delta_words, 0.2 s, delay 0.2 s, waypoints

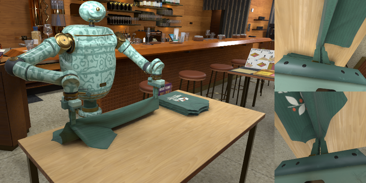R -303 468 979, 0 100 -1, 69 0 -72, 4. L 135 467 1400, 0 100 0, -69 0 72, 3. Base. Camera 597, 1 30 95, 100 -3 0

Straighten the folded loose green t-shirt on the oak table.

R left 26 up 37 away 26 tipaway 0 close 2 L left 24 up 38 away 26 tipaway 0 close 3
